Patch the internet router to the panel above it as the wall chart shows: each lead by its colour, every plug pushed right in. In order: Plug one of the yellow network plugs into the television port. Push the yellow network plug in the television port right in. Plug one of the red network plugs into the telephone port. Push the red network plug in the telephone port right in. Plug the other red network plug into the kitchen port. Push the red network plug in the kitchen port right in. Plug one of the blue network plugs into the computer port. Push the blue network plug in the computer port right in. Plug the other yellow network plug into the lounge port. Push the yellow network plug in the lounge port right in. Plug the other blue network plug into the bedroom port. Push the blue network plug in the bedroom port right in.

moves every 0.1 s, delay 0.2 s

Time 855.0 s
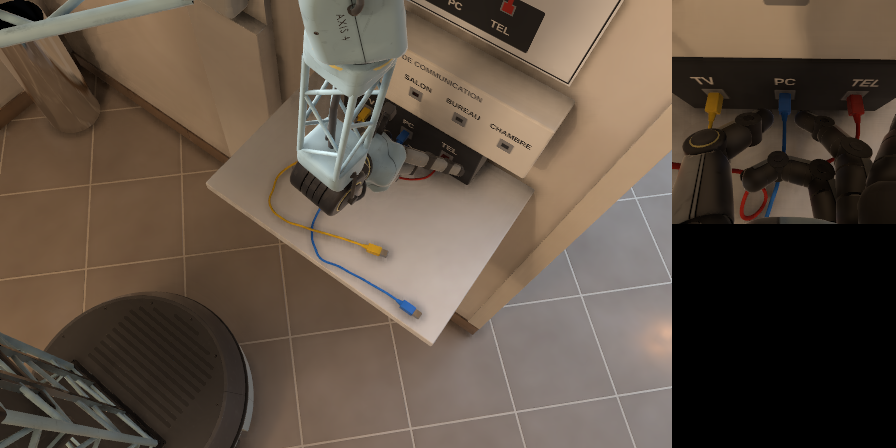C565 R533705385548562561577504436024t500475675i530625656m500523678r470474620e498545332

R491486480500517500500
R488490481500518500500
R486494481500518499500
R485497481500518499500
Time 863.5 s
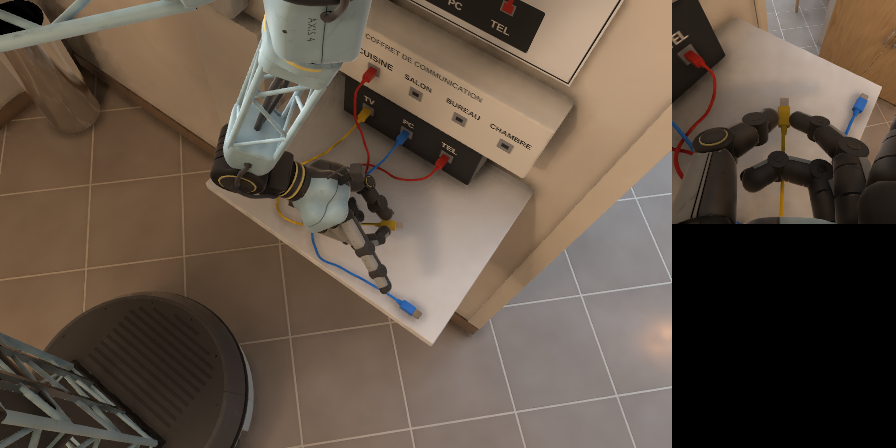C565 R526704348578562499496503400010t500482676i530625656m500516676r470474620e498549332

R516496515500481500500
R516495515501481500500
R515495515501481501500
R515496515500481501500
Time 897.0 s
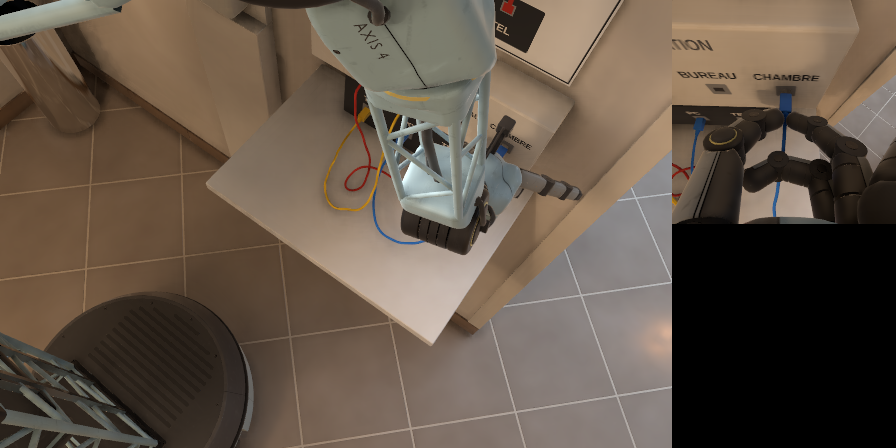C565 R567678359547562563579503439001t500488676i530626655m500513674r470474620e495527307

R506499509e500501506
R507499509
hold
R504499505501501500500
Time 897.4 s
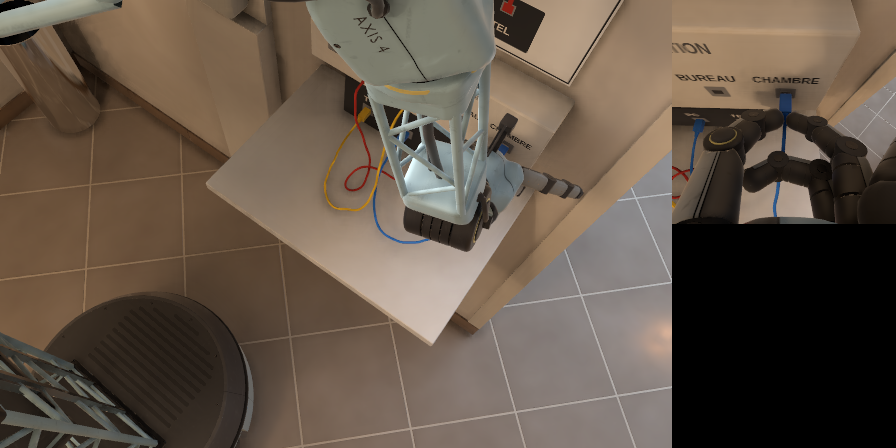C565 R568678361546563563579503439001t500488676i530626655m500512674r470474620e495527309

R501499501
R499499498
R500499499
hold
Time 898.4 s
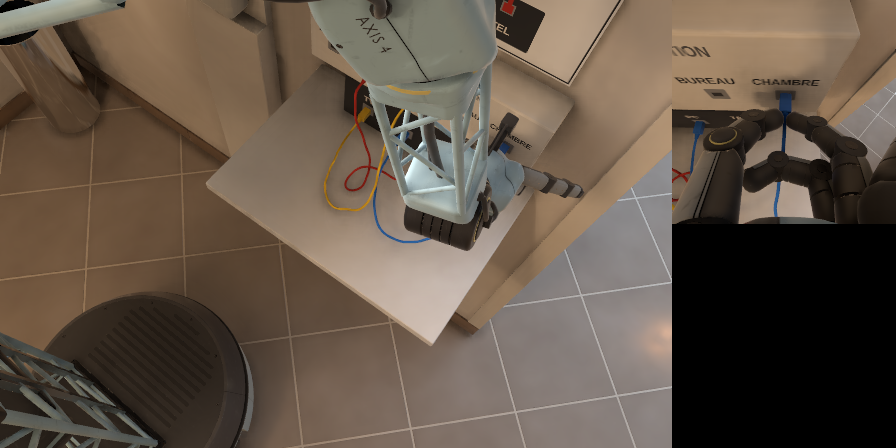C565 R568678361547562563579503438001t500487676i530626655m500512674r470474620e495528309

R499500500t500493500m500510501
Rm500510504
Rm500506504
Rm500502503
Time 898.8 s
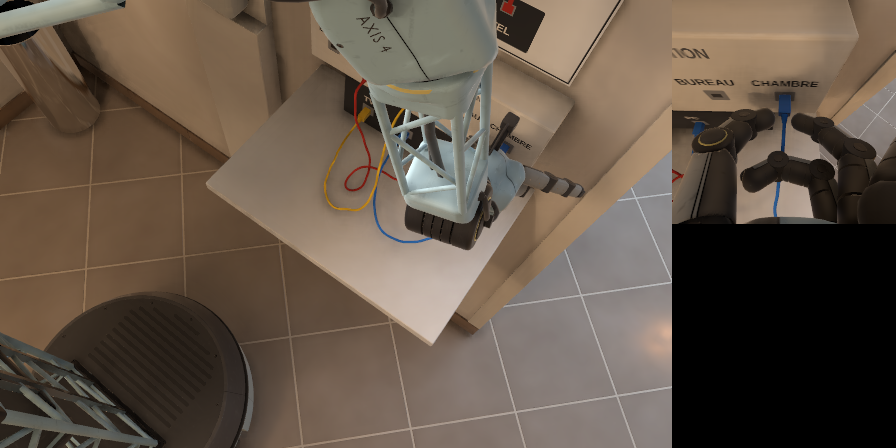C565 R568678361547562563579503438023t500475678i530626655m500521673r470474620e495527309

Rm500501503
hold
hold
R496494494
R490489487m500499500
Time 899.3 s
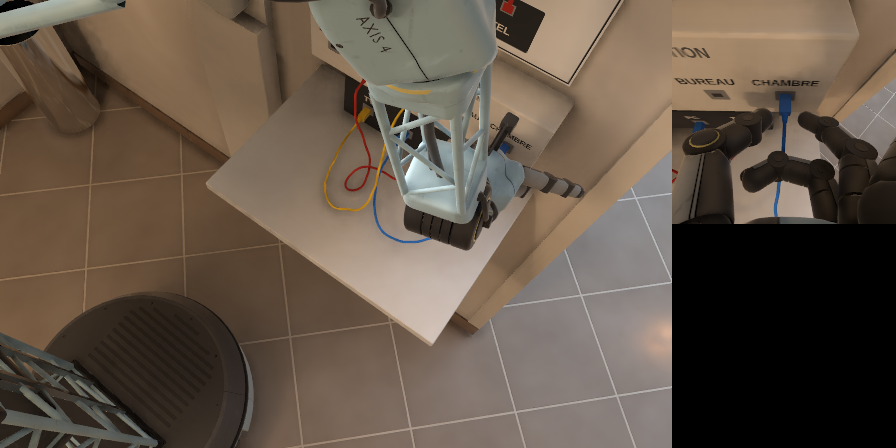C565 R568678361547562563578503438029t500475676i530626655m500527678r470474620e495527309

R485485480
R482484476
R480485474
R481489474
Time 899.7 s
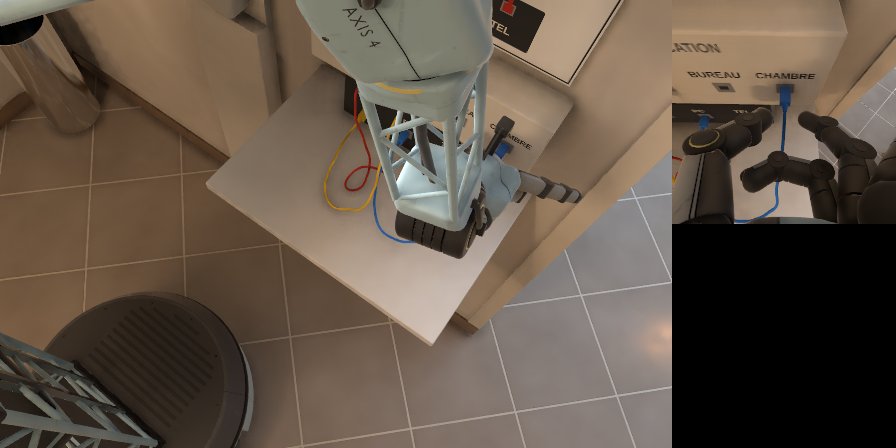C565 R563673354547562563578503438028t500475675i530626655m500527678r470474620e492520304

R488494484
R496498494
hold
hold
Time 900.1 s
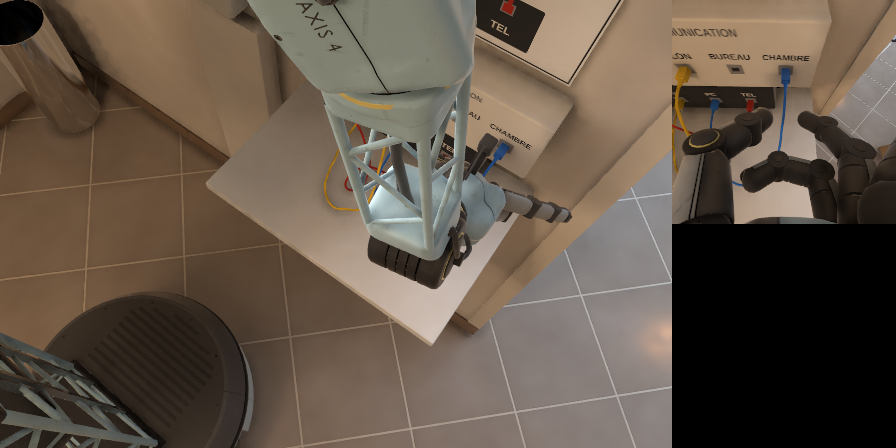C565 R556669346547562563578503438028t500475675i530626655m500526678r470474620e490516300

R489497485t500494501i500468520m500510500r500514529
R478494470t500482500i500422524m500514500r500558556
R472492462t500480500i500426519m500516500r500558551
R473493463t500480500i500452505m500514500r500549529
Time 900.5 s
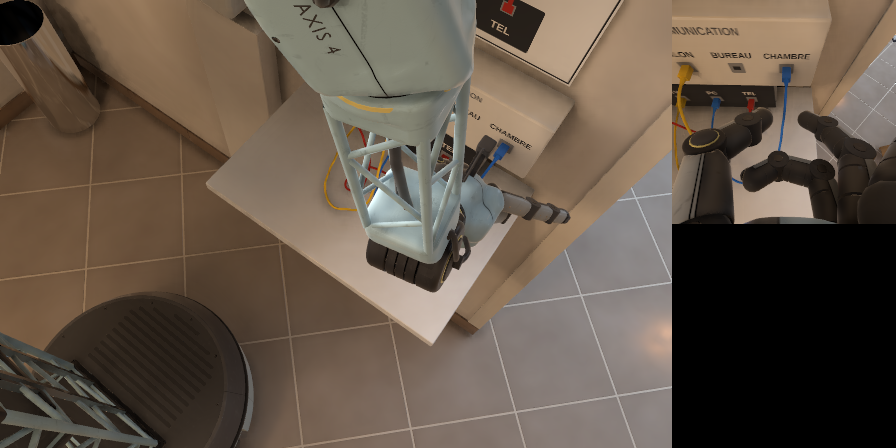C565 R553669342547562563578503438034t500473676i530612666m500530678r470479634e489514296

R476494467t500484500i500487499m500513500r500534508
R478495471t500486500i500502499m500512500r500527503
R481495475t500487500i500508500m500512500r500523502
R486496481t500487500i500511500m500512500r500518501
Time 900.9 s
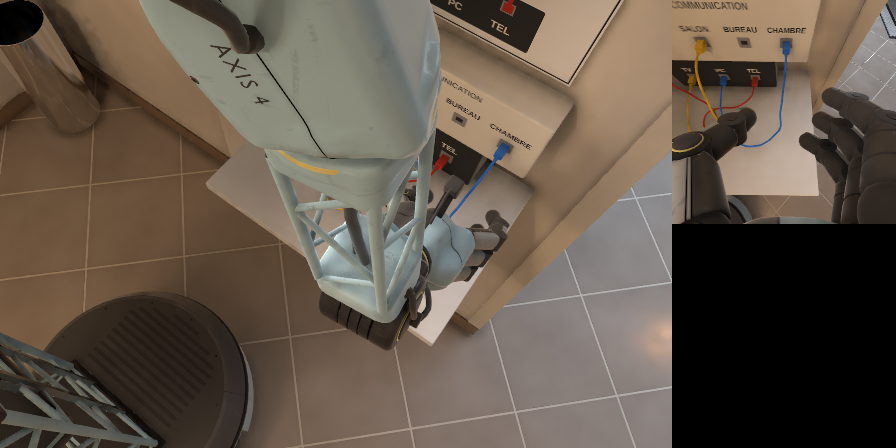C565 R541666327547562563578503438073t500451676i530550679m500548678r470539677e485509288

R492498490t500487500i500512500m500512500r500514500
Rt500487500i500512500m500512500r500512500
Rt500487500i500511500m500512500r500512500
Rt500486500i500511500m500512500r500512500
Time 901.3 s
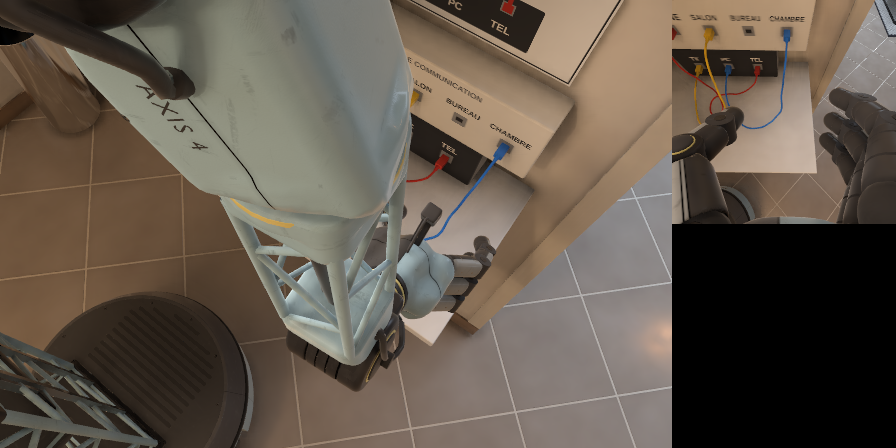C565 R536664320547562563578503438101t500437676i530562679m500562678r470562678e484508284

R500500500t500487500i500511500m500512500r500512500
Rt500488499i500512499m500511499r500511499
Rt500489499i500512499m500511499r500511499
Rt500489500i500510500m500511500r500509501
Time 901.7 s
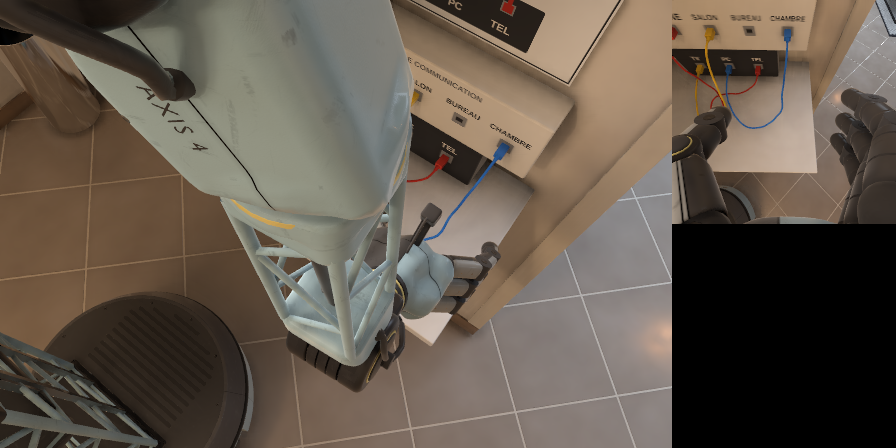C565 R536665320547562563578503438131t500422676i530576679m500577679r470577678e484508284

Rt500494501i500507500m500509500r500506501
Ri500505500r500505500
Rt500496500
hold
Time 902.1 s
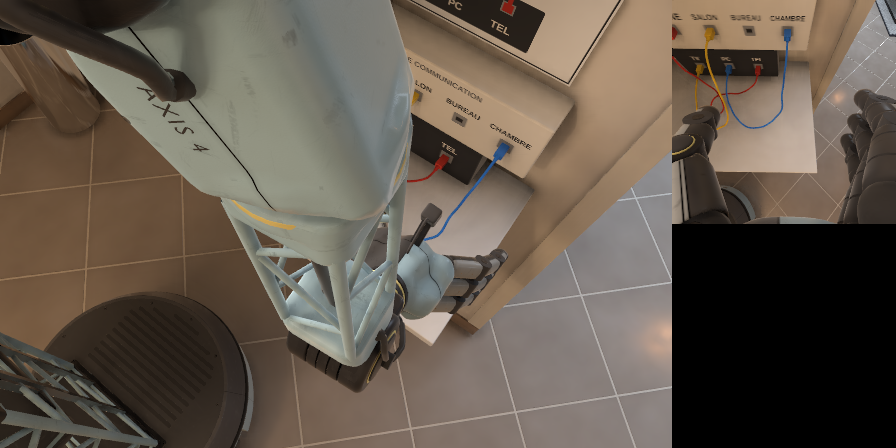C565 R536665320547562563578503438152t500411676i530588678m500590678r470588679e484508284

hold
hold
hold
hold
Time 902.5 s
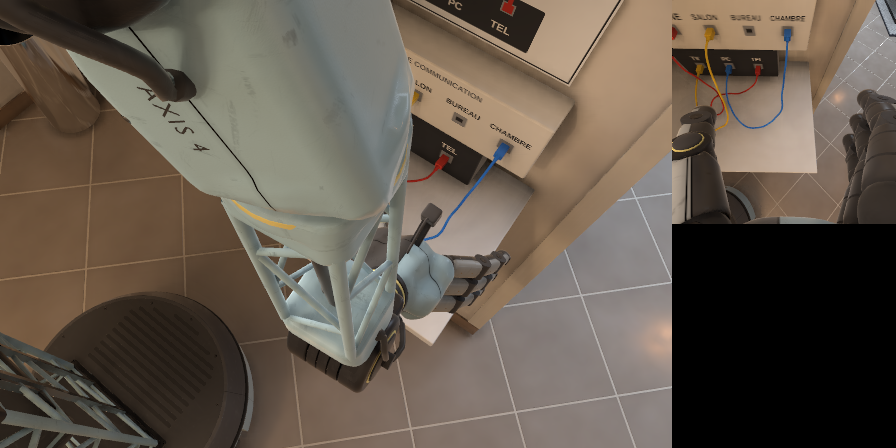C565 R536665320547562563578503438152t500407676i530591678m500590678r470590678e484508284

hold
hold
hold
hold
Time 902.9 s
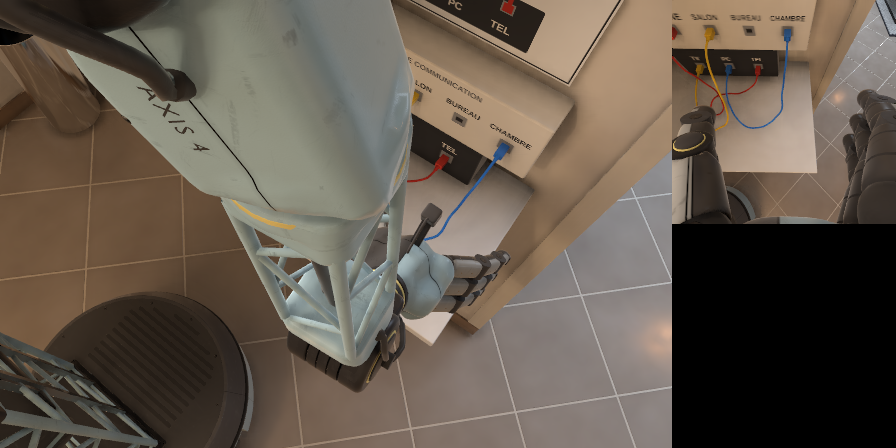C565 R536665320547562563578503438152t500407676i530591678m500590678r470590678e484508284

hold
hold
hold
hold
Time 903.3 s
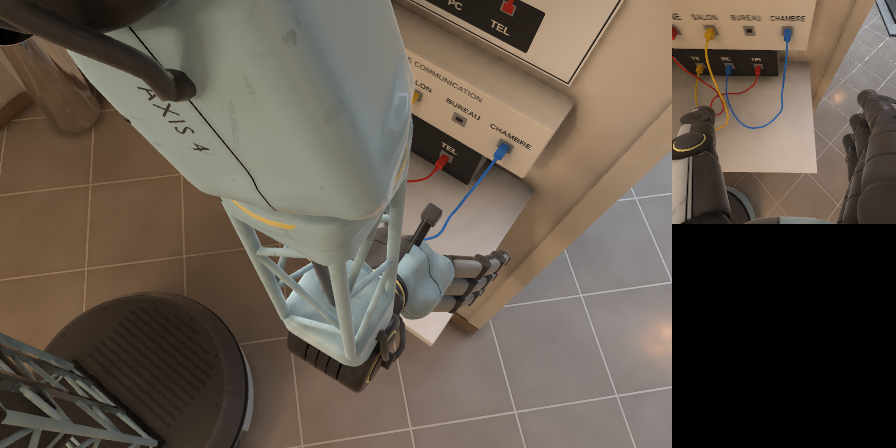C565 R536665320547562563578503438152t500407676i530591678m500590678r470590678e484508284

done
